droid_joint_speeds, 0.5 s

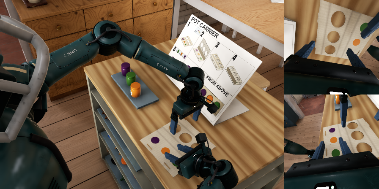R joints 45 -3 -34 58 -99 85 -76, 484 112 53, -29 82 -50, 94 33 -1, 46. L joints 101 26 -126 68 -65 68 -38, 565 210 60, -4 -2 -100, -94 -33 5, 105. Torso joints 379. Camera 226 -325 769, 23 70 -68, 95 -30 0

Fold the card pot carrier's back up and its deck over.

[-0.03, -0.15, -0.08, -0.25, -0.05, -0.19, -0.15, 0.58, -0.20, -0.11, 0.02, -0.25, -0.01, -0.06, -0.12, 0.05, 0.000]
